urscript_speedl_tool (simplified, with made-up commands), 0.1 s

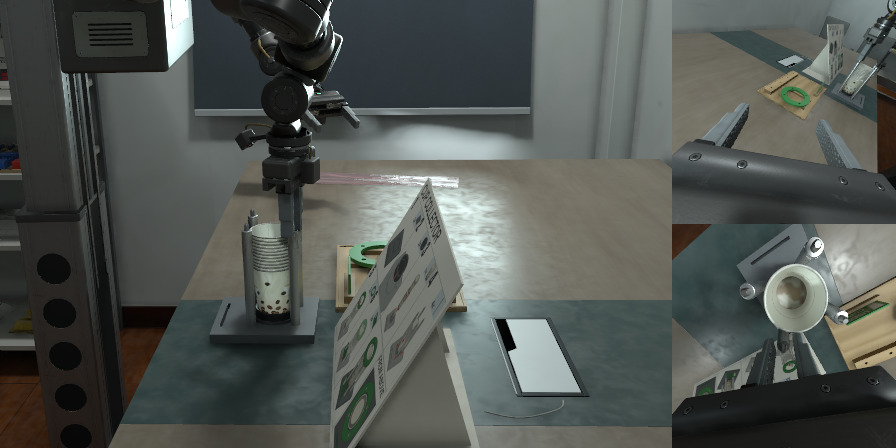R -76 436 1248, 0 100 0, 32 0 95, 24. L -4 411 1882, 43 31 -85, -89 -2 -46, 88. Base. Camera 625, 0 33 94, 100 1 0

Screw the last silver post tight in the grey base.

right: speedl(in_tool([0.000, 0.000, 0.000, 0.00, 0.00, 0.00]), a=5)
right: rq_move(255)
left: speedl(in_tool([0.000, 0.000, 0.000, 0.00, 0.00, 0.00]), a=5)
left: rq_move(51)
set_base([0.000, 0.000, 0.00])
